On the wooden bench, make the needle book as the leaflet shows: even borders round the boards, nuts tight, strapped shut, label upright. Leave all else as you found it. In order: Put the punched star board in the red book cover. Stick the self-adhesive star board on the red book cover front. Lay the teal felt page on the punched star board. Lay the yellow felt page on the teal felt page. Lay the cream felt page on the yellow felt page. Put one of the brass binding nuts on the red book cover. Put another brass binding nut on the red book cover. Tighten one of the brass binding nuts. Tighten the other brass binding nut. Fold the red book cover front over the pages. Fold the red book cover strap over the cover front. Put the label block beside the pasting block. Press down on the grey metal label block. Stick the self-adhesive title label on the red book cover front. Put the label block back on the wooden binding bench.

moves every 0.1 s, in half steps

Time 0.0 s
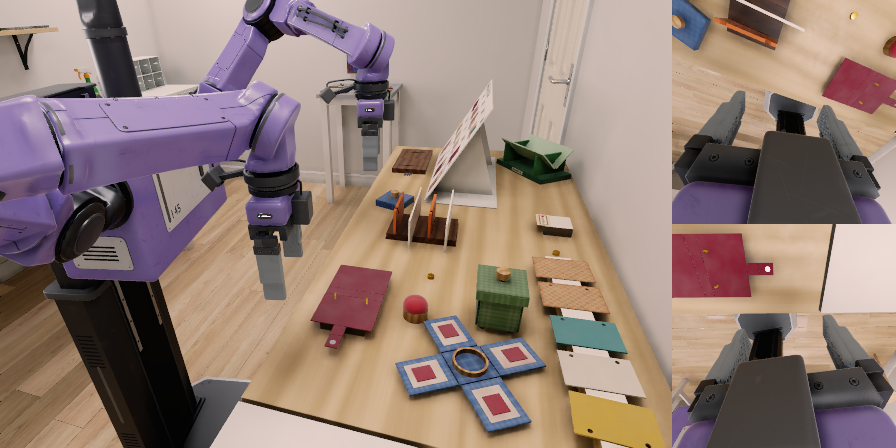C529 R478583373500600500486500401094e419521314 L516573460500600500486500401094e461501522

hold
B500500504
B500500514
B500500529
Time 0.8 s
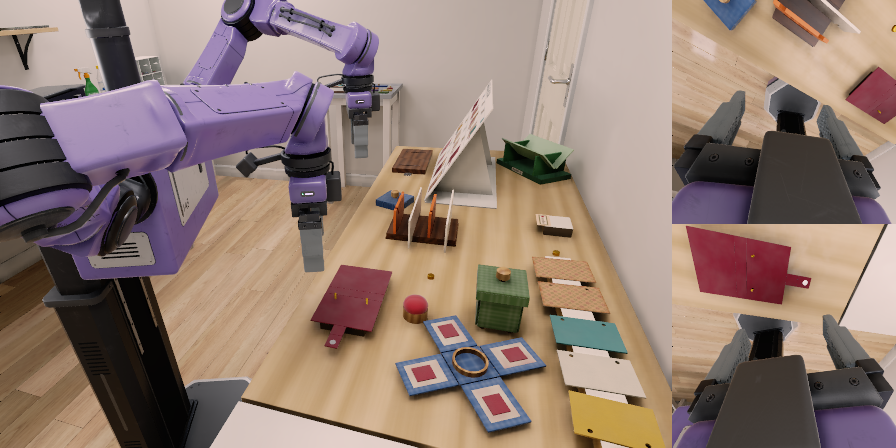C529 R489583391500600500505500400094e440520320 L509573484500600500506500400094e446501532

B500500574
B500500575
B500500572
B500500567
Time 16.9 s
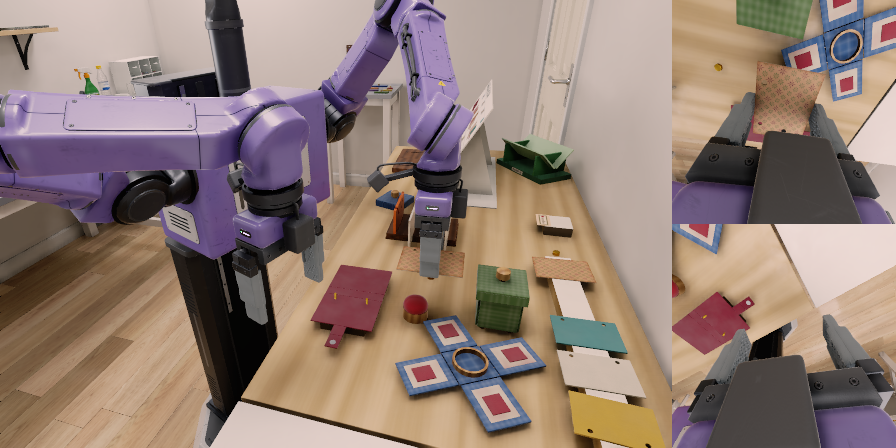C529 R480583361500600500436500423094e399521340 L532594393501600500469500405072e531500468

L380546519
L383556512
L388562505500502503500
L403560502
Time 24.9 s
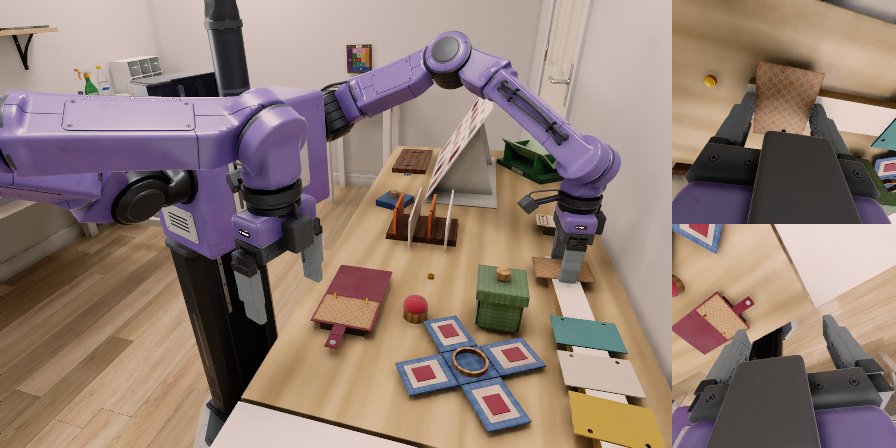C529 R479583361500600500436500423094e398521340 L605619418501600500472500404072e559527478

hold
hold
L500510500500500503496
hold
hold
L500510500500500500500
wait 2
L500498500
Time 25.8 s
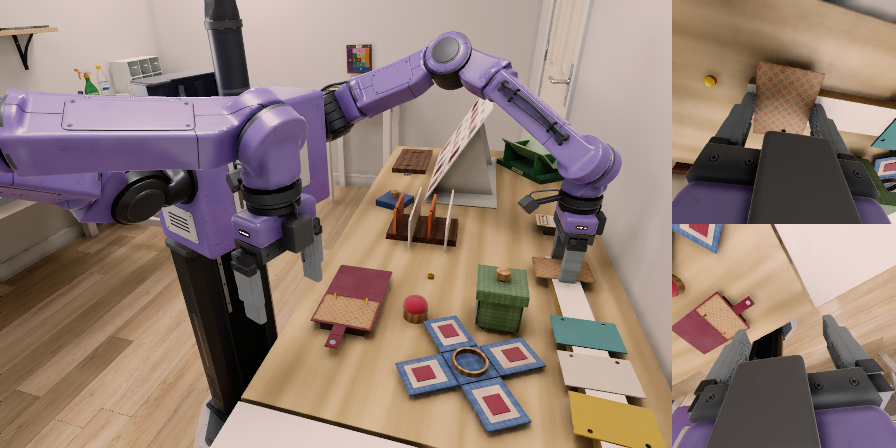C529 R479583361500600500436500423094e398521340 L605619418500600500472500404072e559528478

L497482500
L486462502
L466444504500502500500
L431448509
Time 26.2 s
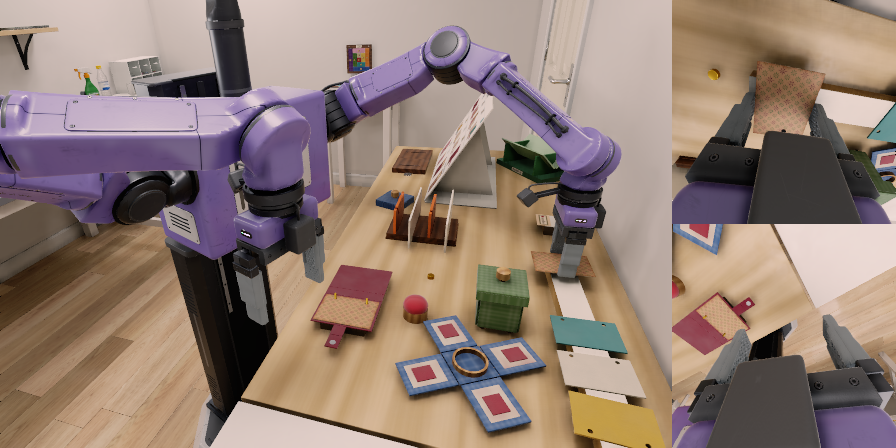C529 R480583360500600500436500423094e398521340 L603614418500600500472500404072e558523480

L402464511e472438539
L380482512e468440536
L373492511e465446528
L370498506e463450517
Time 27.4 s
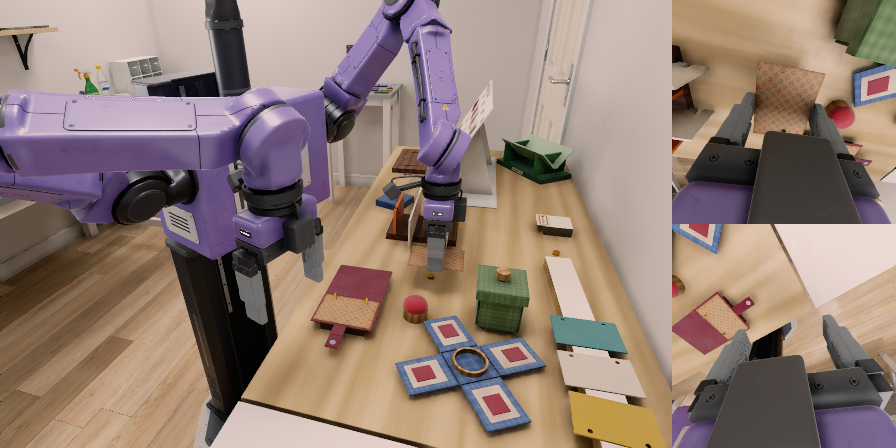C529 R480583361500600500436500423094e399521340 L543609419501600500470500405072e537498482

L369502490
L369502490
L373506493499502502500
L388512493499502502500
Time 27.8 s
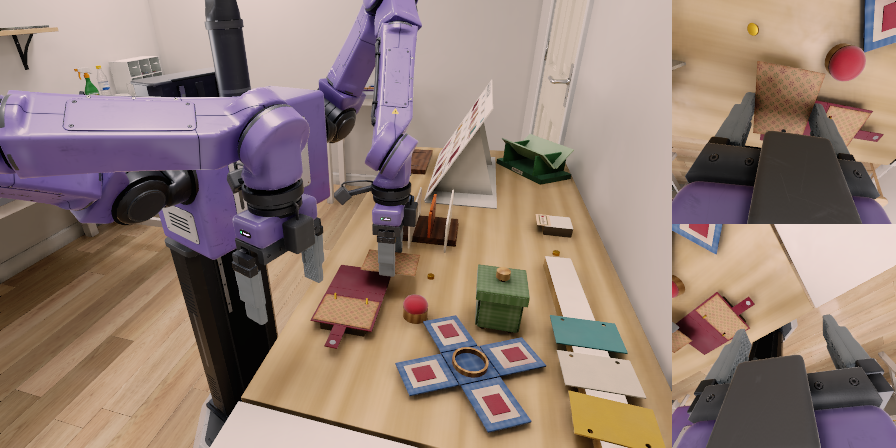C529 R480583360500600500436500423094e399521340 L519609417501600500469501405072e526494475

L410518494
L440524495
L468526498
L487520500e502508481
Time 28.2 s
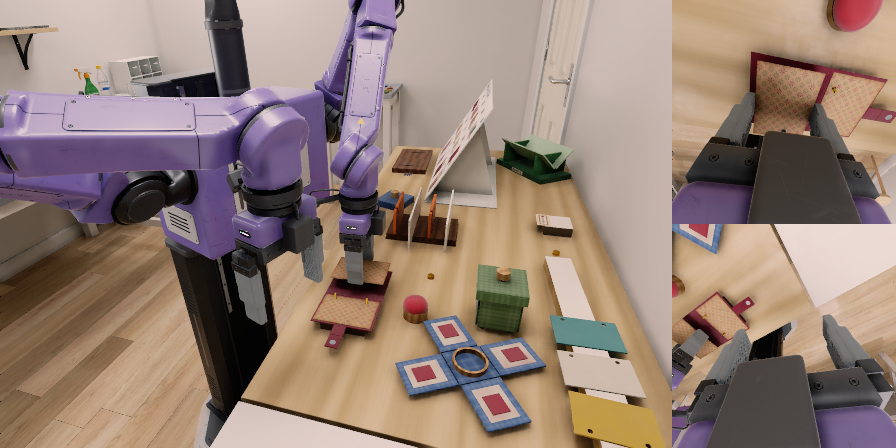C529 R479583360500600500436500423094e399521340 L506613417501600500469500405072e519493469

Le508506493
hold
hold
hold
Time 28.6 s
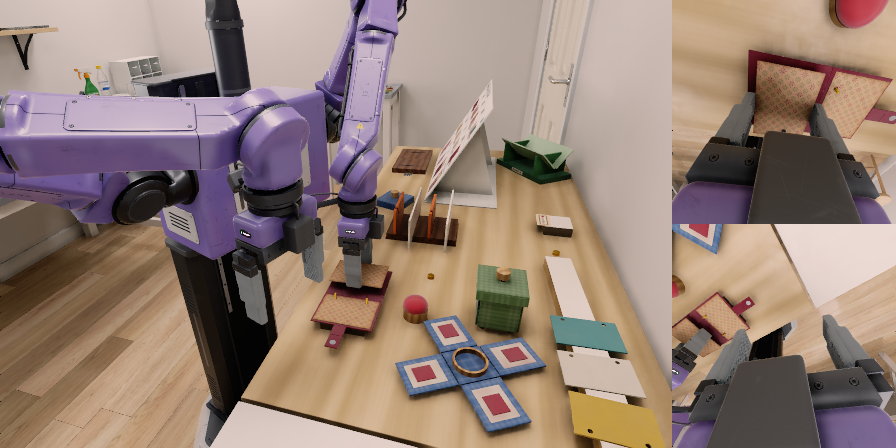C529 R480583361500600500436500423094e398521340 L506614417500600500469500405072e520494468

L503508505500502500500
L506518512
L506522515
L506520512
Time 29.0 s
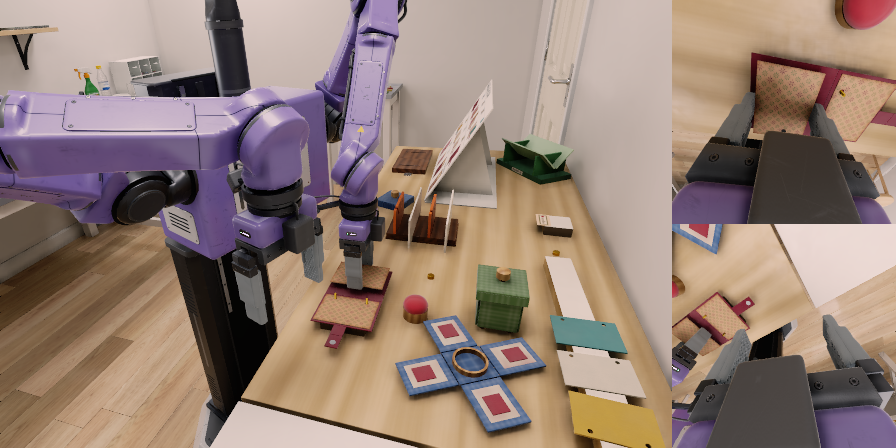C529 R480583361500600500436500423094e398521340 L507617418500600500468500405072e520495467

L502516507
L502512504
hold
hold
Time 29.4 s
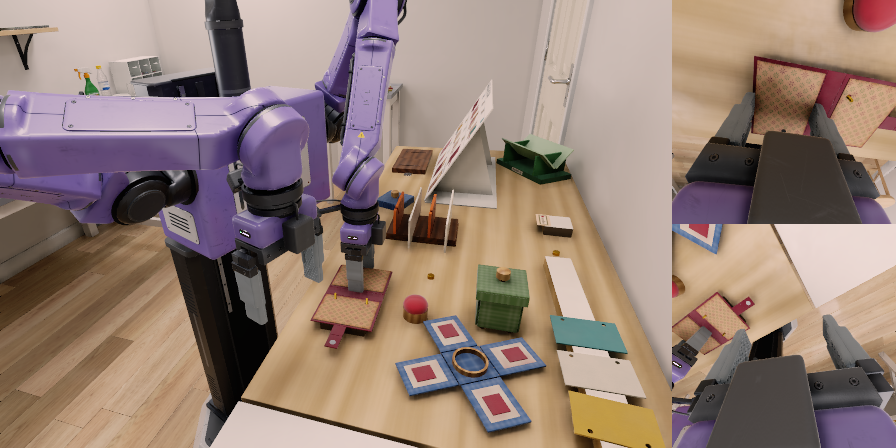C529 R480583360500600500436500423094e398521340 L507619419500600500468500405072e520495466

L500500500
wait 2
L500500500500500500510
L500500500500500500507
hold
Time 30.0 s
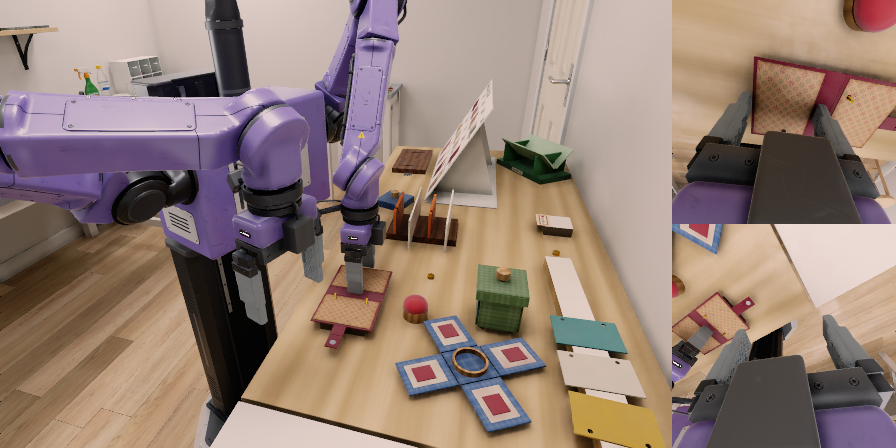C529 R480583360500600500436500423094e398521340 L507619419500600500468500405079e520495466

hold
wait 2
L500494500
L500490500
L500490500
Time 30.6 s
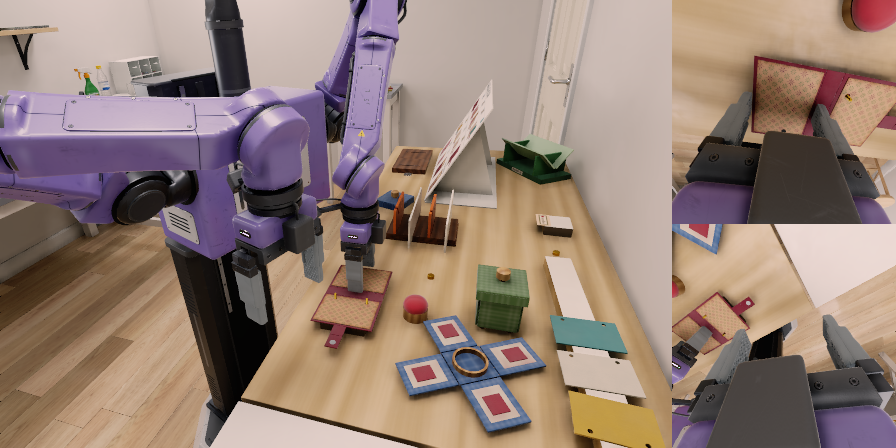C529 R480583360500600500436500423094e398521340 L507618419500600500468500405079e520495466

hold
hold
hold
L500498500500500500460
L500498500500500500460
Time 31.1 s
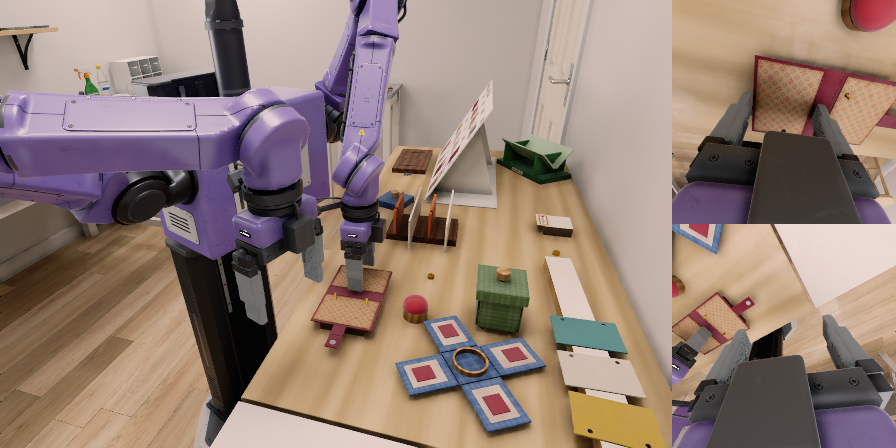C529 R480583360500600500436500423094e398521340 L507617419500600500468500405079e520495467

L500500500500500500460
L500500500500500500481
hold
hold
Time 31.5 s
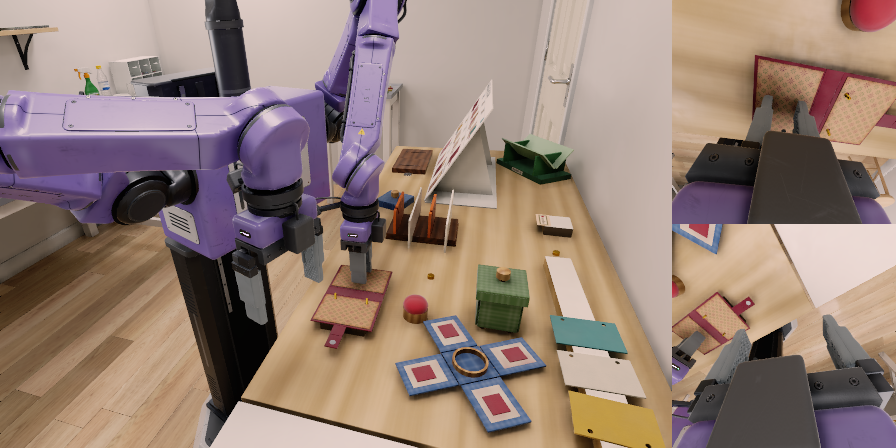C529 R480583360500600500436500423094e398521340 L507617419500600500468500405030e520495467

hold
L500506500
L500514500
L500518500
L500516500
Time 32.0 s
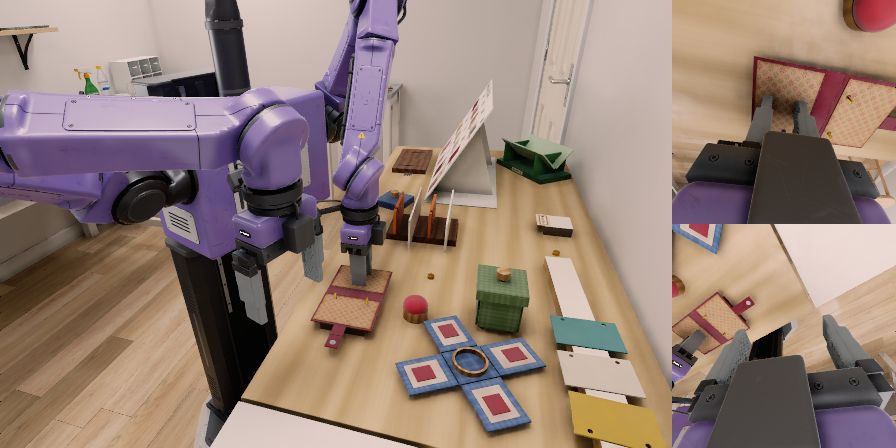C529 R480583361500600500436500423094e398521340 L507619419500600500468500405030e520495466

hold
hold
hold
hold
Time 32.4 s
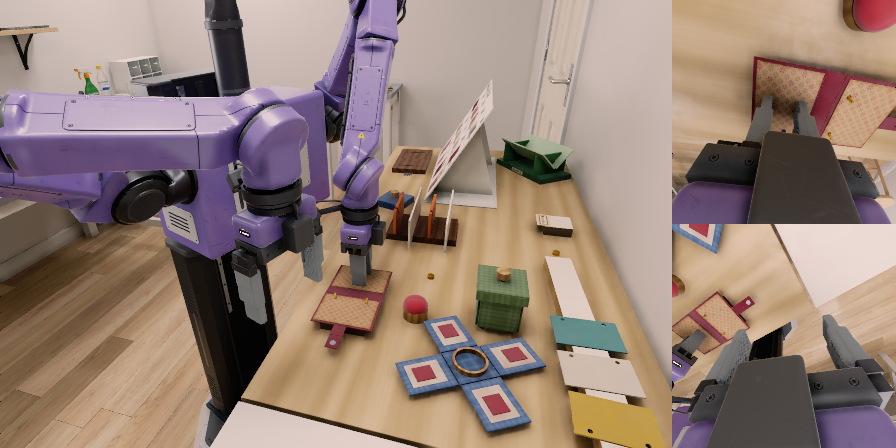C529 R479583361500600500436500423094e398521340 L507619419500600500468500405030e520495465

hold
hold
L499508502
L499496502
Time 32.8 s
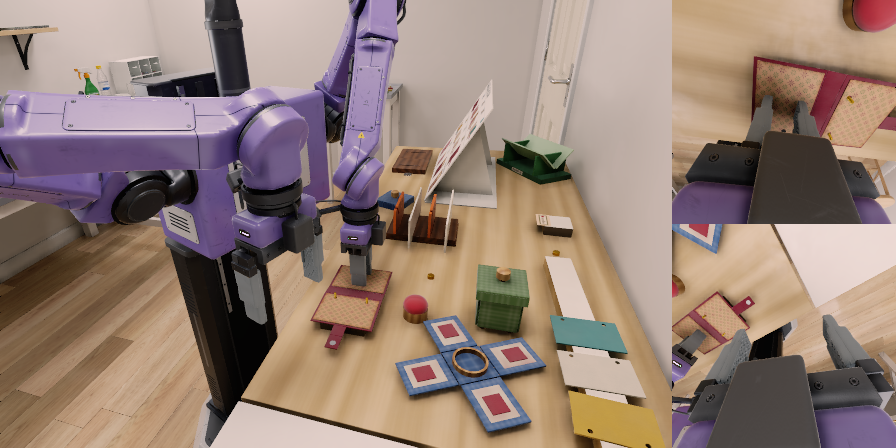C529 R479583361500600500436500423094e398521340 L507619419500600500468500405030e520495466

L499484502
L499482502
L500484500
hold
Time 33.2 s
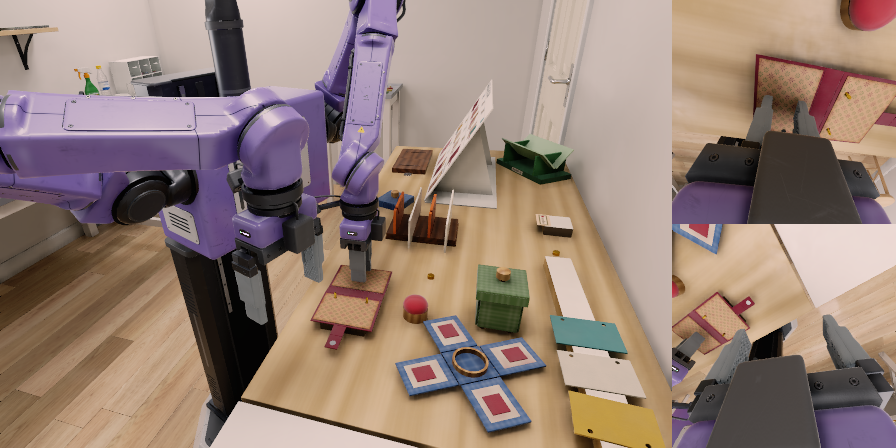C529 R480583361500600500436500423094e398521340 L507616419500600500468500405030e520494468

hold
hold
hold
L499490502
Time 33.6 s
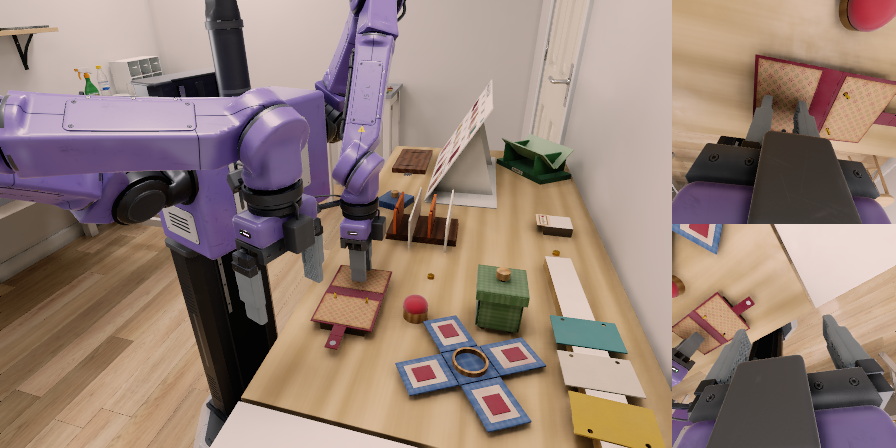C529 R480583360500600500436500423094e398521340 L507616419500600500468500405030e520494468

L500478503
L502464501
L500456500
L500460500
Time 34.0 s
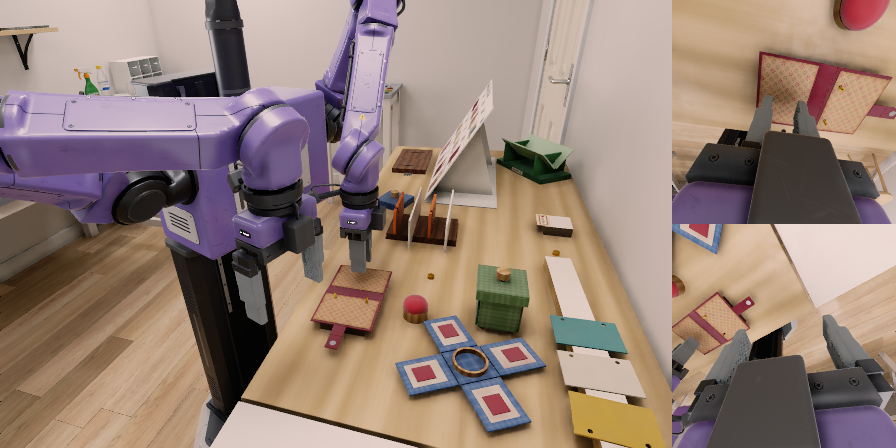C529 R480583361500600500436500423094e398521340 L507610419500600500468500405030e520492472

L500470500e508496525
L500484500
hold
hold
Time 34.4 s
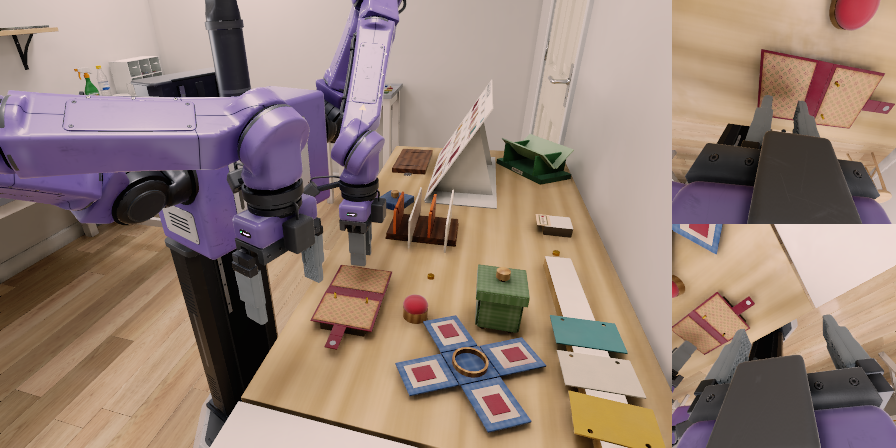C529 R480583361500600500436500423094e398521340 L507607419500600500468500405030e521492476

hold
B500500499
B500500491
B500500475
R498500499 B500500457
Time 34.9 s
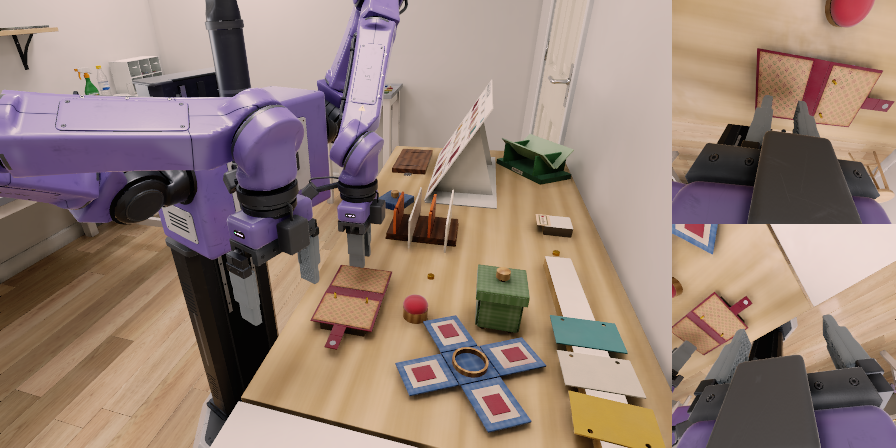C529 R477583360500600500434500425094e395521341 L506607417500600500465500406030e522492473

L497500498 B500500443
R496500499 B500500435
R497500501 B500500433
L500500500500502500500 B500500437
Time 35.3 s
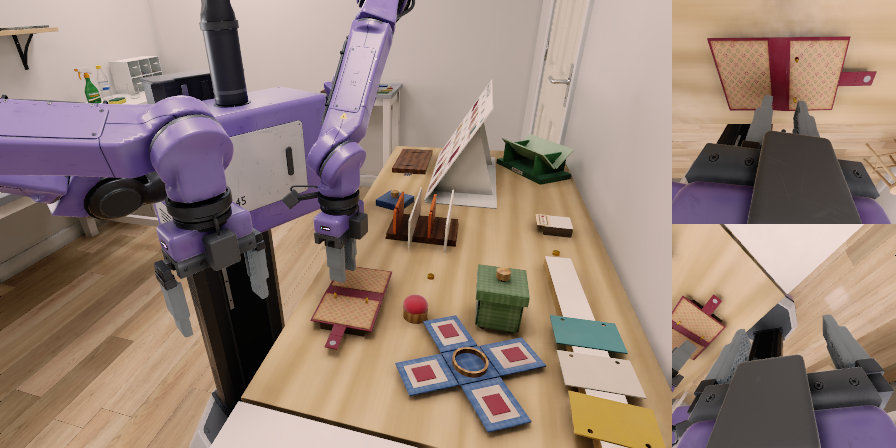C529 R457583355500600500421500438094e374521352 L497607406500600500448500414030e523492458

B500500447
B500500460
B500500477
hold
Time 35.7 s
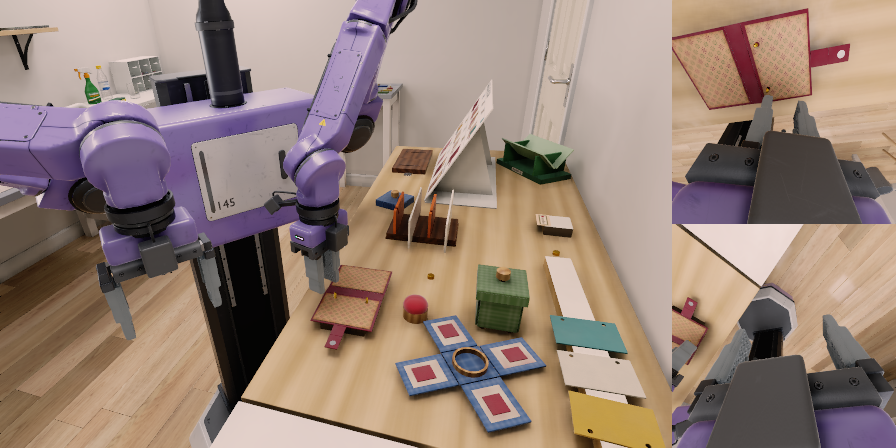C529 R444583354500600500414500449094e361521362 L489607399500600500437500422030e522492448

R504500501 L503500503500498500500
hold
hold
hold
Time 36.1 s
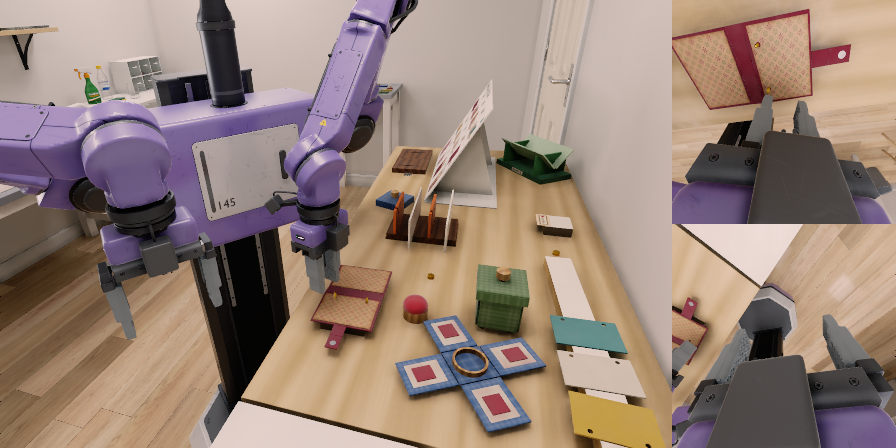C529 R444583354500600500414500448094e361521361 L490607400500600500438500421030e522492448

hold
L516492497500498500540
L534482493500496500540
L558468486500494500540
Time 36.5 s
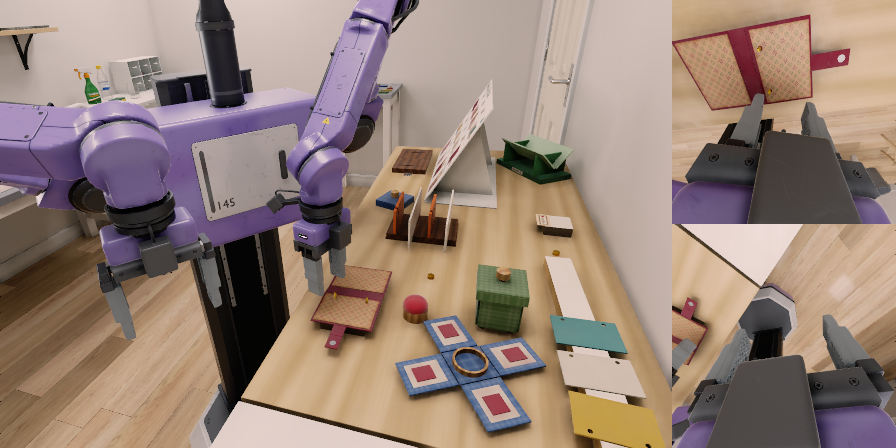C529 R444583354500600500414500448094e361521361 L492606399500600500439500421066e523492449

L577458480500494500500
L593448475500492500500
L605444473500490500500e557508549
L614446472500488500500e554512544
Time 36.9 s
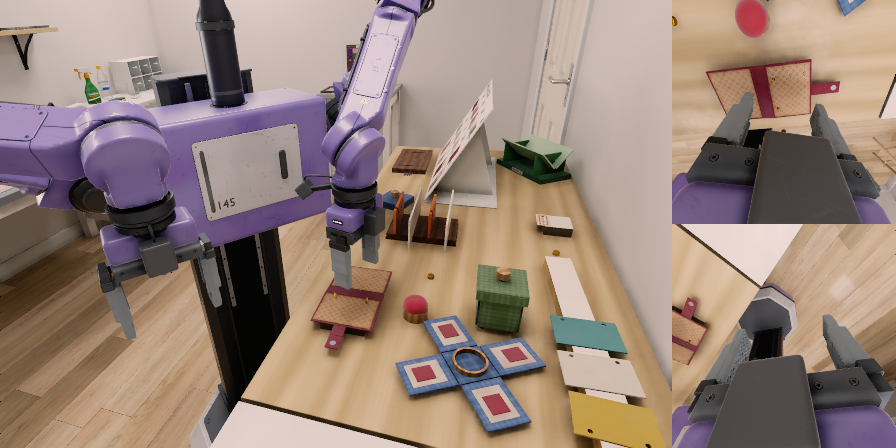C529 R444583354500600500414500448094e361521361 L506598395500600500443500418075e532492457

L619452469500488500500e549516536
L623462469501488498500e545518524
L626472467501488498500
L628484468501488498500
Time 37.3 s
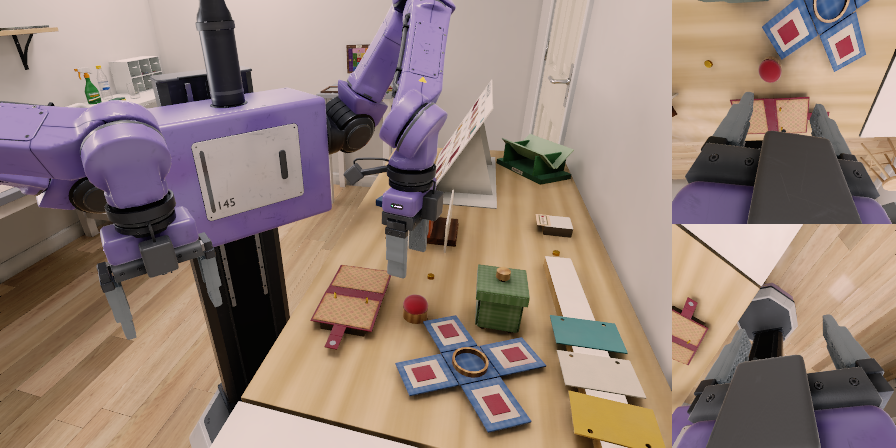C529 R444583354500600500414500448094e361521361 L527591390500600500448500414075e541495462

L630492467501488498500
L630496467501488498500
L632500468501488498500e539534484
L630500467499490497500
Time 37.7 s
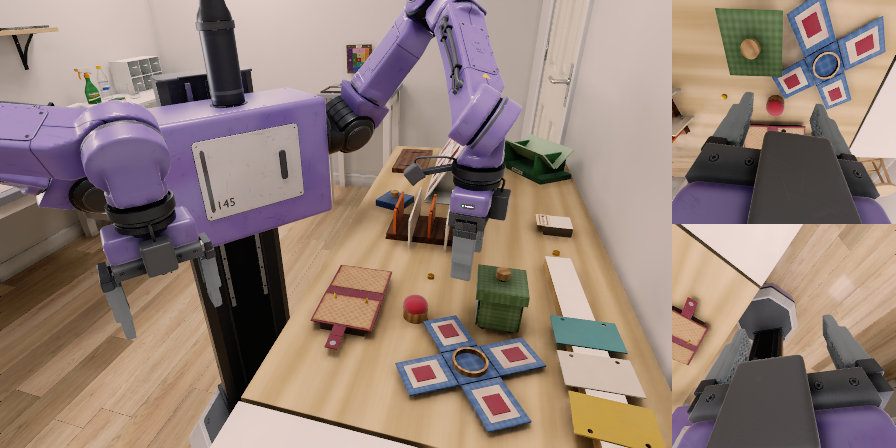C529 R444583354500600500414500448094e361521361 L546590385499600500454500411075e547500461

L630502467498490499500
L630500467498488499500
L630502467501488498500
L630504467501488498500e530550457
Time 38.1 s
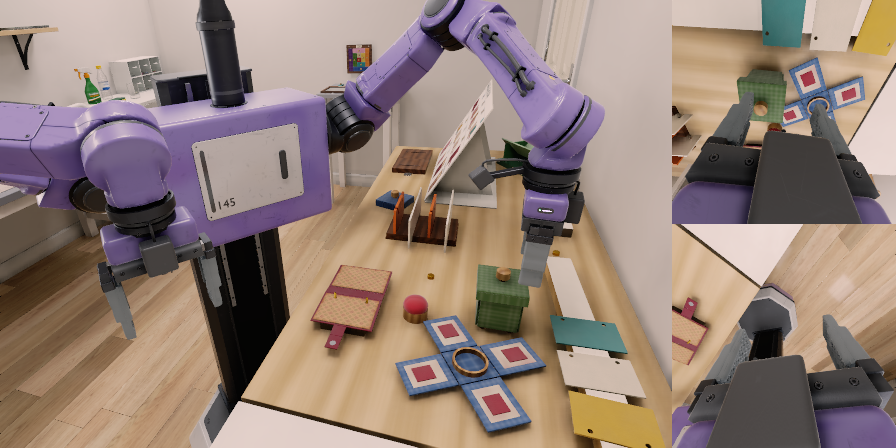C529 R444583354500600500414500448094e361521361 L571590379499600500460500408075e553507456

L626514467501488498500e529558453
L610540470499488497500
L589566476499486497500
L554582485499488497500
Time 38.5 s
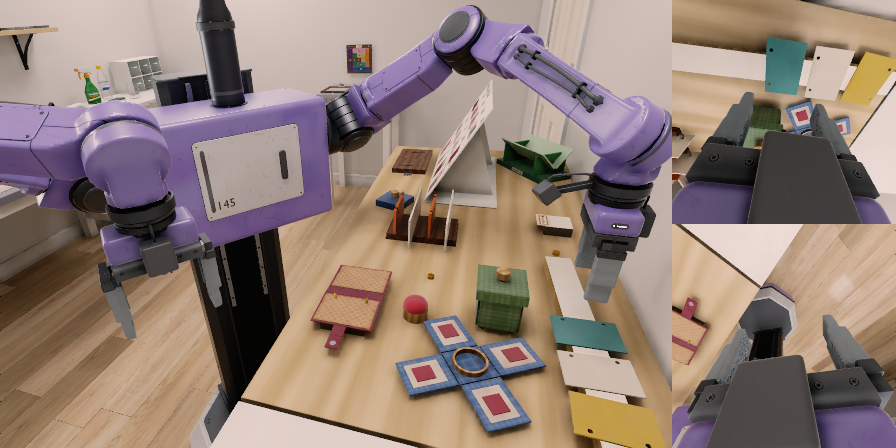C529 R444583354500600500414500448094e361521361 L590595374499600500467500406075e558517448

L526582492
L508568496498496499500
L501548498
L498528499
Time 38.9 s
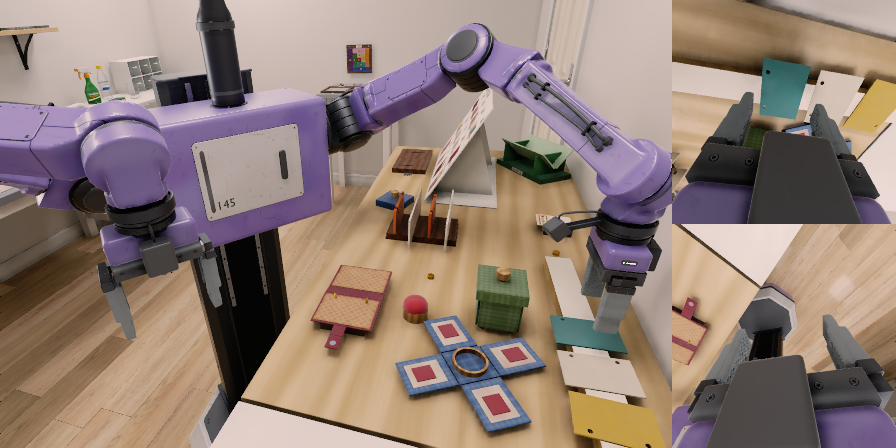C529 R444583354500600500414500448094e361521361 L594607373500600500471500404075e560523444

hold
L500504500
hold
hold
hold
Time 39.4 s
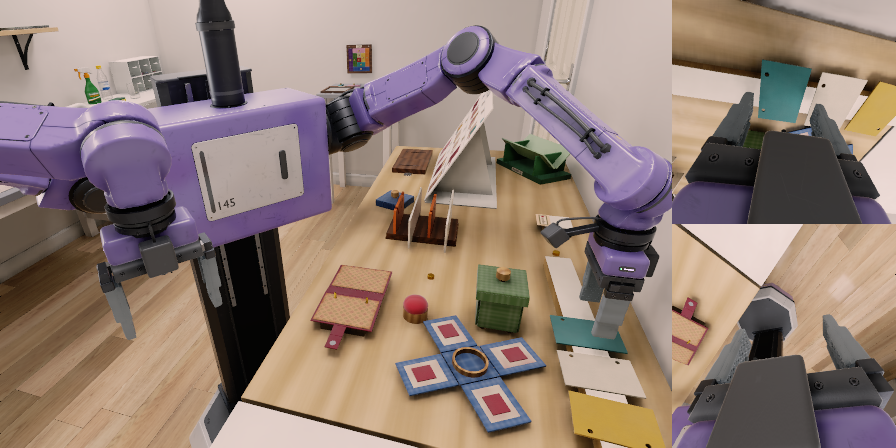C529 R444583354500600500414500448094e361521361 L594609373500600500471500404075e560523444

L497512501
L496526505501498498500
L495538507
L495540507e508514496
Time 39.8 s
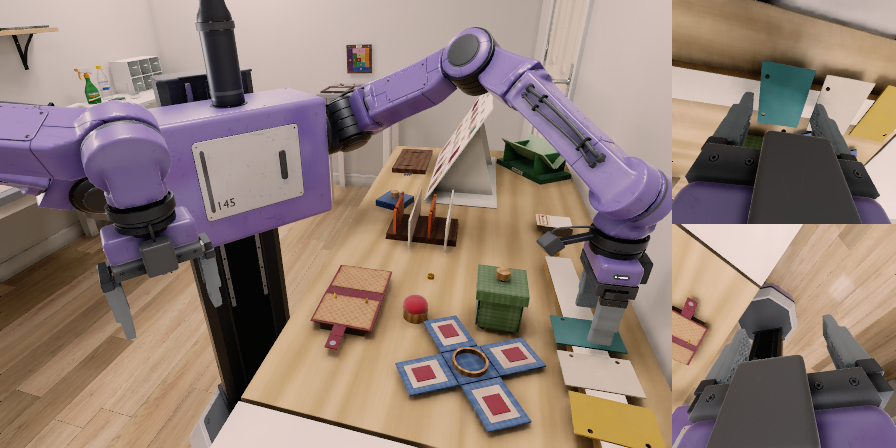C529 R444583354500600500414500448094e361521361 L593613374500600500471500404075e560524443

L499536504e511518500
L499530502e508516496
L499522502
L500514500
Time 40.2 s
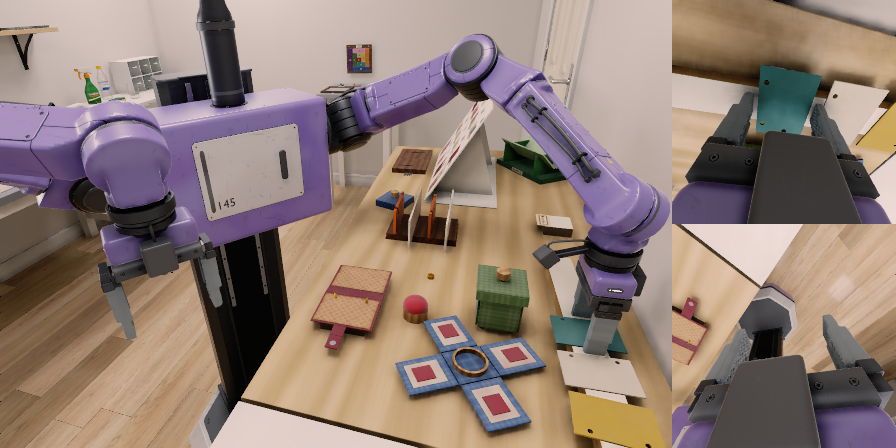C529 R444583354500600500414500448094e361521361 L593618374501600500472500404075e561527443

hold
hold
hold
L500504500502500501488
hold
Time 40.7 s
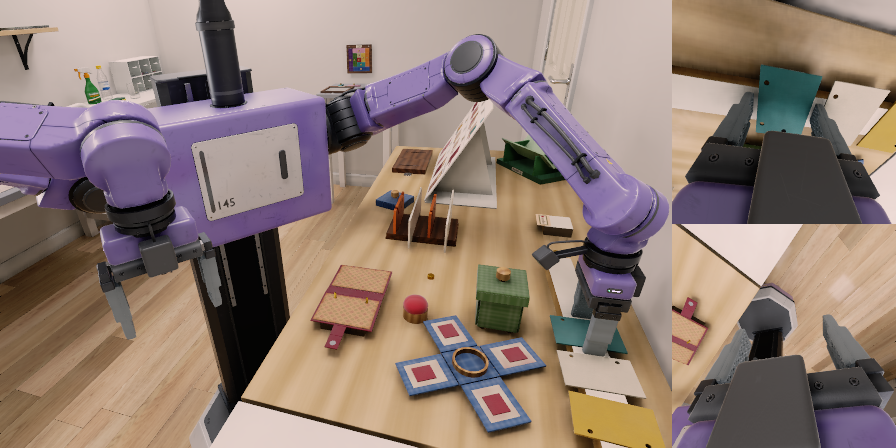C529 R444583354500600500414500448094e361521361 L593619374500600500471500404073e561527443

hold
L500504500
hold
L500504500500500500496
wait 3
L500490500
L500474500
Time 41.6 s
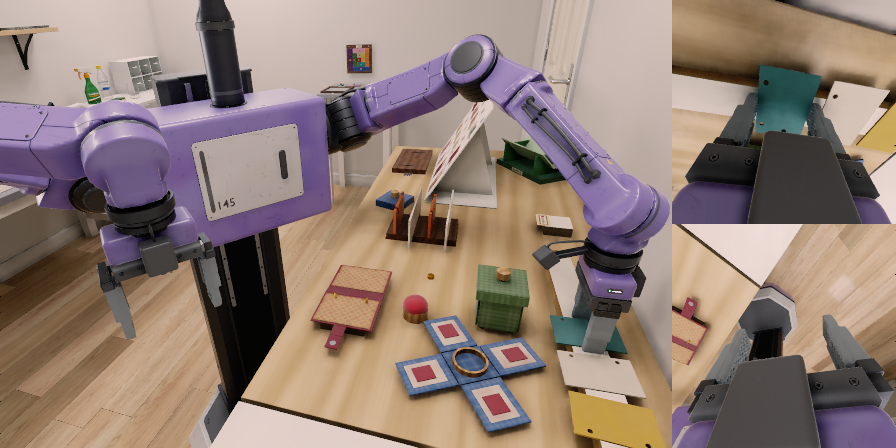C529 R444583354500600500414500448094e361521361 L593618374500600500471500404066e561527443

L500448500
L498424499
L494398500
L484386503e484452526
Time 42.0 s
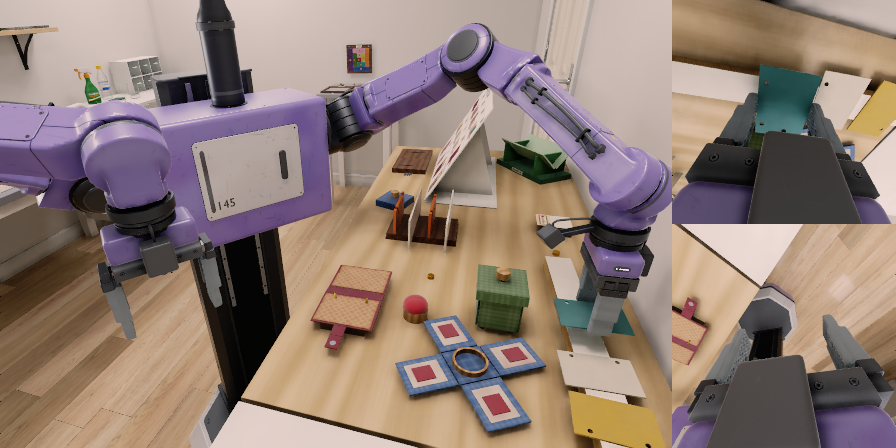C529 R444583354500600500414500448094e361521361 L593607374500600500471500404066e559521445

L454398511
L419424520502502501500
L389454527
L373476530
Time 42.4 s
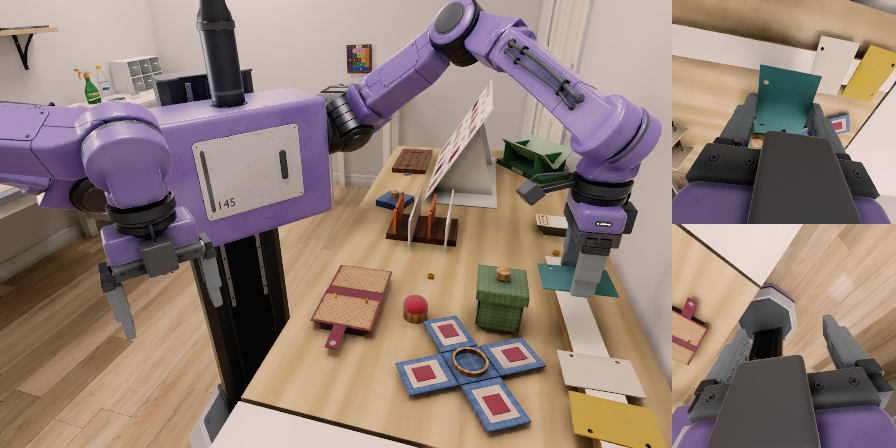C529 R444583354500600500414500448094e361521361 L582592377501600500471500404066e555511452

L368492532e465448539
L366500532e465454534
L366502532499502502500e463458527
L366502532e459460522
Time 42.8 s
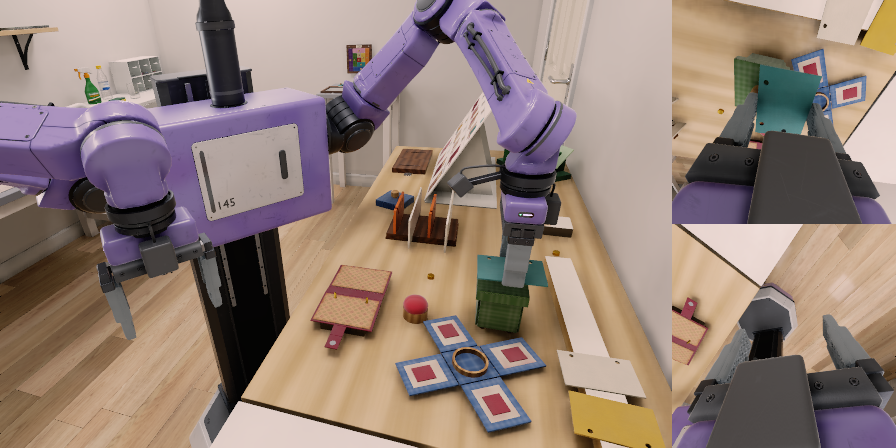C529 R444583354500600500414500448094e361521361 L559591382501600500471500404066e548502458

L366504532e456462517
L365506534502502501500e454466510
L366514532
L368524532
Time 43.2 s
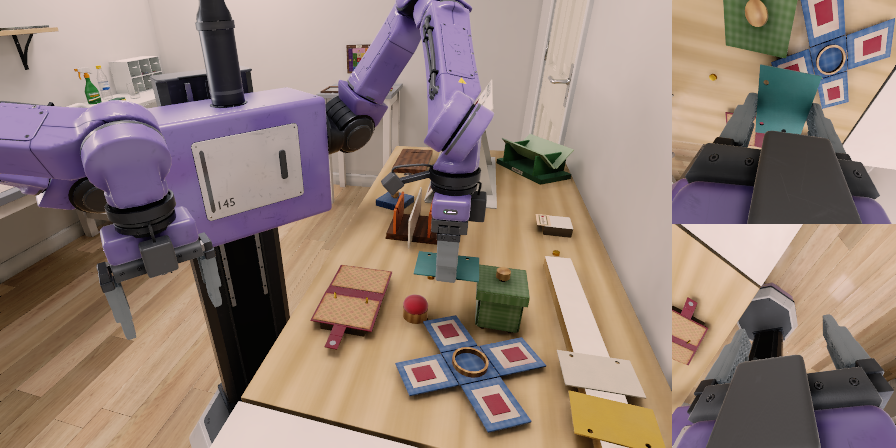C529 R444583354500600500414500448094e361521361 L536592387501600500469500405066e540495460

L371536531
L375546531499502502500
L380558528e452492460
L385566528
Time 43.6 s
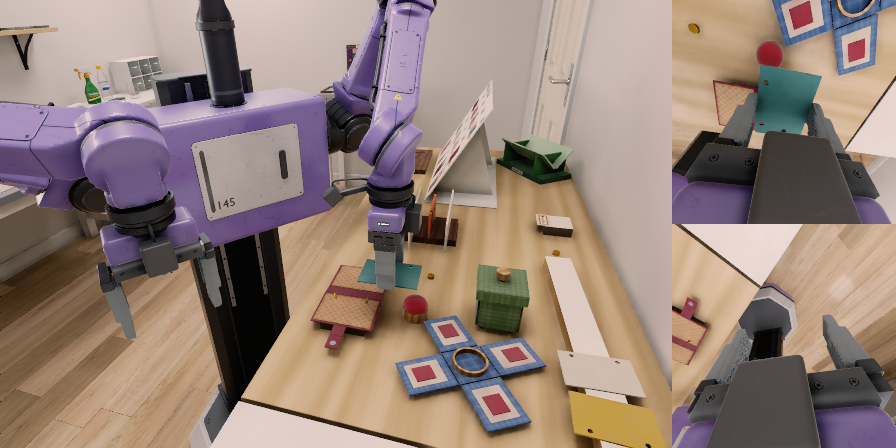C529 R444583354500600500414500448094e361521361 L515599392501600500469501405066e530492456

L400566525
L419560519
L447550513
L470540507
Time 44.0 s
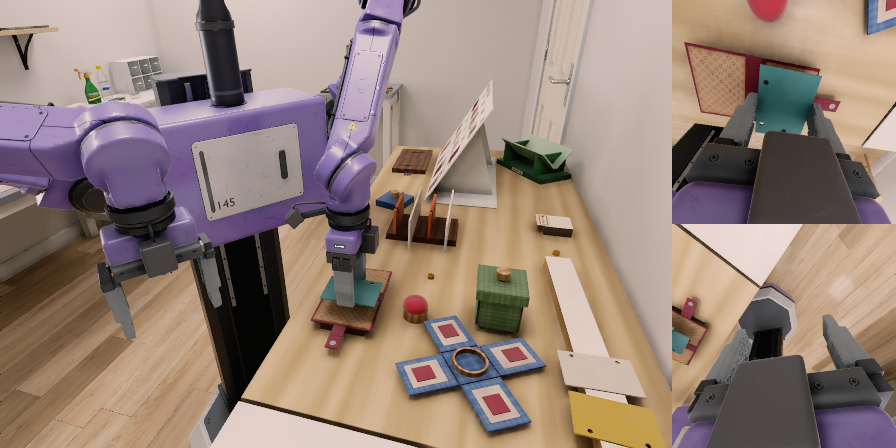C529 R444583354500600500414500448094e361521361 L501609396501600500469500405066e522492448

L488524504
L496512501
hold
hold
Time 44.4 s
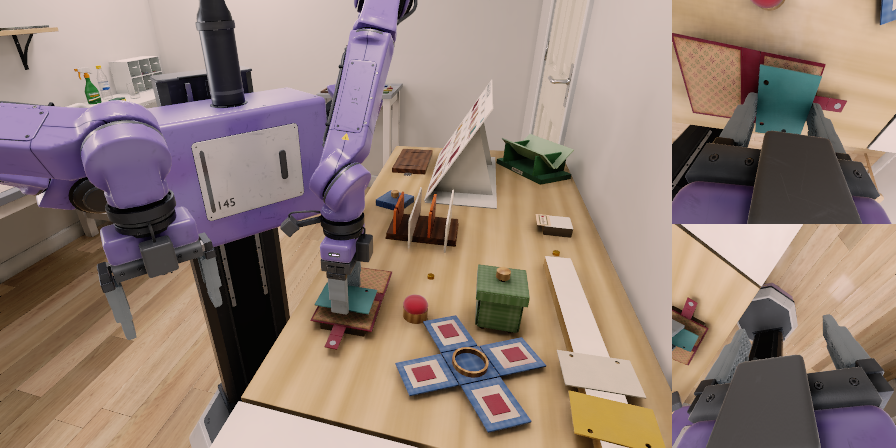C529 R444583354500600500414500448094e361521361 L499613396500600500469500405066e521493445

hold
hold
L502508501
L503514499
L503522499
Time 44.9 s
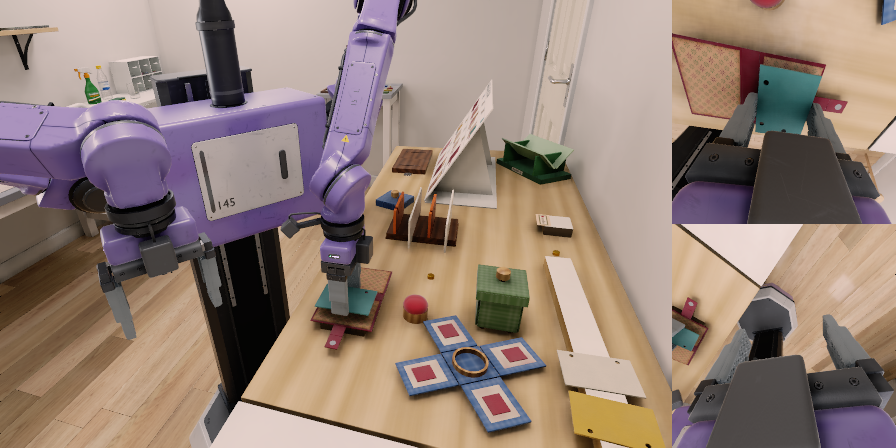C529 R444583354500600500414500448094e361521361 L499614396500600500468500405066e520493444

L501522498
L501520498
L500516500
L500514500
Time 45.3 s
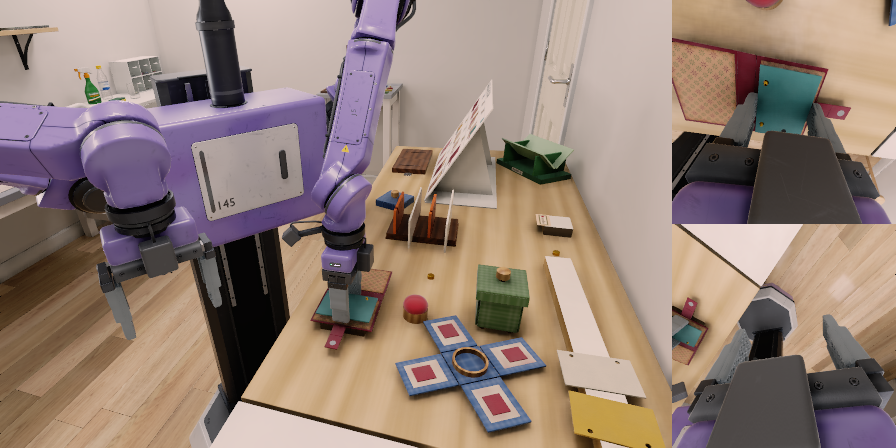C529 R444583354500600500414500448094e361521361 L499617396500600500468500405066e519494441

hold
hold
L500502500
hold
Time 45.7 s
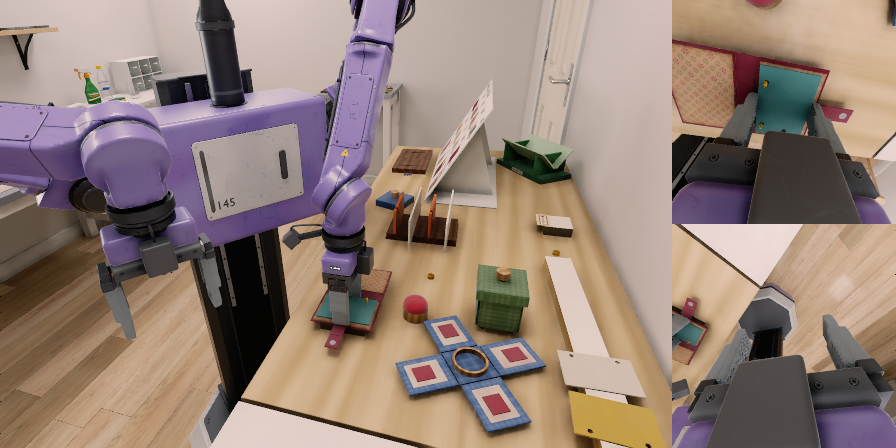C529 R444583354500600500414500448094e361521361 L499618396500600500468500405066e519495440

hold
hold
hold
L502500501500500500510
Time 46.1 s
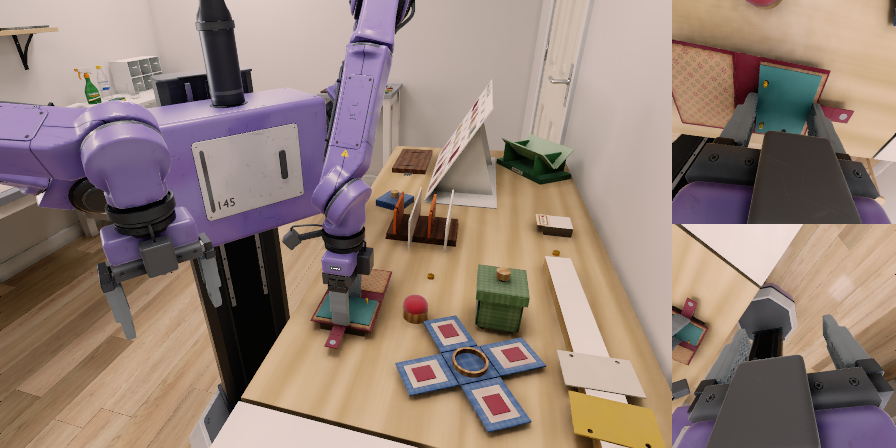C529 R444583354500600500414500448094e361521361 L499618396500600500468500405066e519495440

L502498501500500500507
hold
L500500500
hold
hold
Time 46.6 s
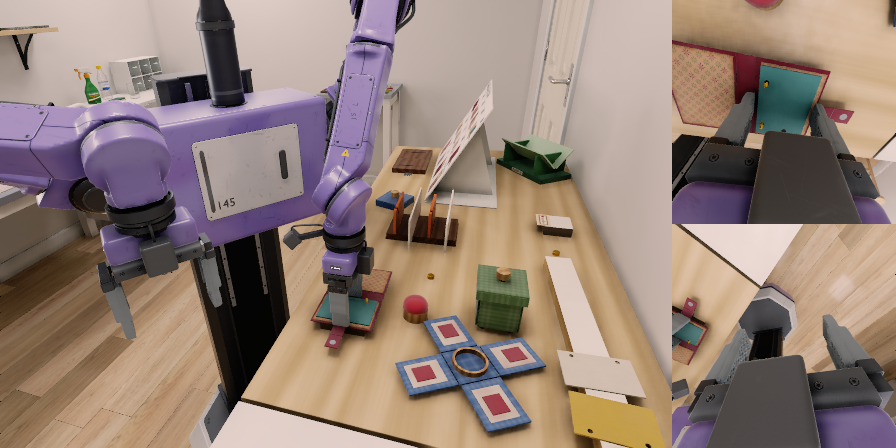C529 R444583354500600500414500448094e361521361 L499618396500600500468500405073e519495440

L500486500
L500470500e516492522
L500452500
L499446502
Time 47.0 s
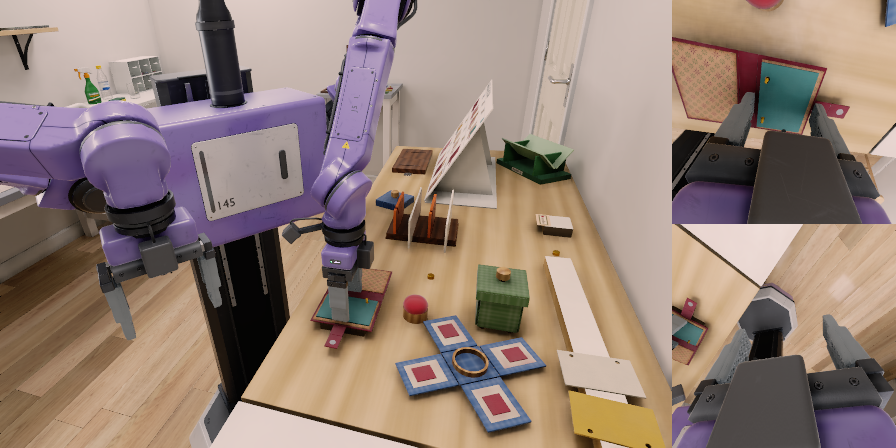C529 R444583354500600500414500448094e361521361 L499615396500600500469500405073e521494443

L500450500
L500464500
L500480500
hold
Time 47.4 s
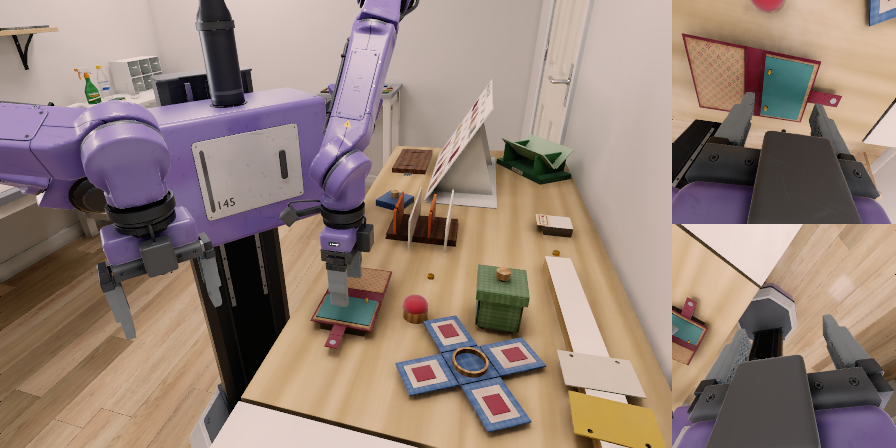C529 R444583354500600500414500448094e361521361 L499607396500600500469500405073e522491449

L500496500
hold
hold
L500500500
